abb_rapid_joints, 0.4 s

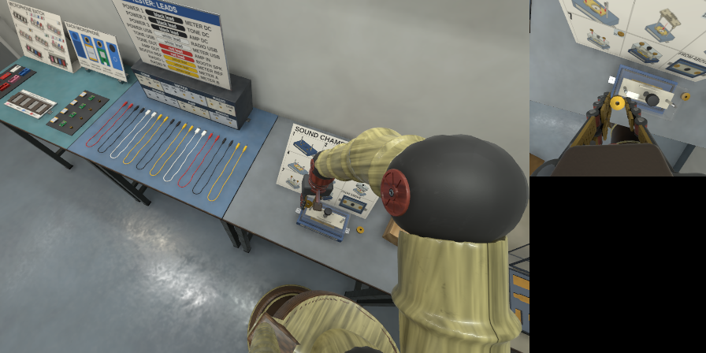R joints -40 9 41 101 1 29 6, 393 305 158, -1 0 -100, 55 -84 -1, 27. Torso joints 314. Base. Camera 27 235 986, 38 29 -88, 61 -79 0
MoveAbsJ [-39.8,8.7,41.4,100.7,0.8,29.1,5.8], vmax, fine, tool0;
g_MoveTo 27.3;
Set_torso [314.0];
Set_base [0.0,0.0,0.0];

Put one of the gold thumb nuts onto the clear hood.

MoveAbsJ [-37.4,12.4,41.1,97.1,0.4,29.0,0.3], vmax, fine, tool0;
g_MoveTo 19.0;
